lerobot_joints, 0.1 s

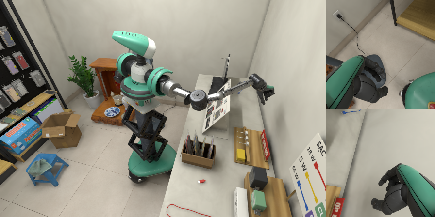R joints 99 95 -77 66 89 -61 -46, 409 -750 1165, 10 -42 -90, 99 13 5, 20, tips 15 22 124, 16 72 126, 6 43 74, -10 40 66, -21 39 60. L joints 3 52 -65 82 -4 -23 95, 225 275 557, -24 -23 -94, -94 -18 28, 17, tips 15 -31 124, 24 -62 125, 6 -62 125, -10 -40 66, -21 -39 60. Torso joints 323. Base. Camera -621 -959 1828, 50 59 -63, 73 -68 -5
{"right_j1.pos": 99.1, "right_j2.pos": 94.8, "right_j3.pos": -77.5, "right_j4.pos": 66.4, "right_j5.pos": 89.0, "right_j6.pos": -61.3, "right_j7.pos": -45.8, "right_grip.pos": 21, "right_thumb_x.pos": 15.5, "right_thumb_y.pos": 22.2, "right_thumb_z.pos": 124.5, "right_index_x.pos": 15.6, "right_index_y.pos": 71.8, "right_index_z.pos": 125.7, "right_middle_x.pos": 6.2, "right_middle_y.pos": 43.1, "right_middle_z.pos": 73.6, "right_ring_x.pos": -9.6, "right_ring_y.pos": 39.9, "right_ring_z.pos": 65.9, "right_little_x.pos": -21.3, "right_little_y.pos": 39.1, "right_little_z.pos": 59.5, "left_j1.pos": 2.7, "left_j2.pos": 52.0, "left_j3.pos": -65.4, "left_j4.pos": 81.9, "left_j5.pos": -3.9, "left_j6.pos": -22.6, "left_j7.pos": 94.8, "left_grip.pos": 17, "left_thumb_x.pos": 14.9, "left_thumb_y.pos": -30.7, "left_thumb_z.pos": 124.4, "left_index_x.pos": 23.8, "left_index_y.pos": -62.5, "left_index_z.pos": 125.4, "left_middle_x.pos": 6.3, "left_middle_y.pos": -62.5, "left_middle_z.pos": 125.1, "left_ring_x.pos": -9.8, "left_ring_y.pos": -40.5, "left_ring_z.pos": 65.9, "left_little_x.pos": -21.1, "left_little_y.pos": -38.9, "left_little_z.pos": 59.6, "t1.pos": 323.0, "forward.pos": 0.0, "left.pos": 0.0, "turn_left.pos": 0.0}

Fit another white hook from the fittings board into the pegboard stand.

{"right_j1.pos": 96.1, "right_j2.pos": 99.4, "right_j3.pos": -82.6, "right_j4.pos": 66.0, "right_j5.pos": 99.7, "right_j6.pos": -54.4, "right_j7.pos": -59.3, "right_grip.pos": 21, "right_thumb_x.pos": 15.2, "right_thumb_y.pos": 21.9, "right_thumb_z.pos": 124.5, "right_index_x.pos": 15.5, "right_index_y.pos": 70.7, "right_index_z.pos": 125.7, "right_middle_x.pos": 6.1, "right_middle_y.pos": 43.2, "right_middle_z.pos": 73.5, "right_ring_x.pos": -9.6, "right_ring_y.pos": 40.3, "right_ring_z.pos": 65.7, "right_little_x.pos": -21.2, "right_little_y.pos": 39.4, "right_little_z.pos": 59.1, "left_j1.pos": 2.8, "left_j2.pos": 52.0, "left_j3.pos": -65.4, "left_j4.pos": 81.8, "left_j5.pos": -3.8, "left_j6.pos": -22.6, "left_j7.pos": 94.7, "left_grip.pos": 18, "left_thumb_x.pos": 15.0, "left_thumb_y.pos": -30.8, "left_thumb_z.pos": 124.4, "left_index_x.pos": 23.8, "left_index_y.pos": -62.5, "left_index_z.pos": 125.4, "left_middle_x.pos": 6.2, "left_middle_y.pos": -61.7, "left_middle_z.pos": 124.9, "left_ring_x.pos": -9.9, "left_ring_y.pos": -40.7, "left_ring_z.pos": 65.8, "left_little_x.pos": -20.9, "left_little_y.pos": -38.8, "left_little_z.pos": 59.7, "t1.pos": 323.1, "forward.pos": 0.0, "left.pos": 0.0, "turn_left.pos": 0.0}
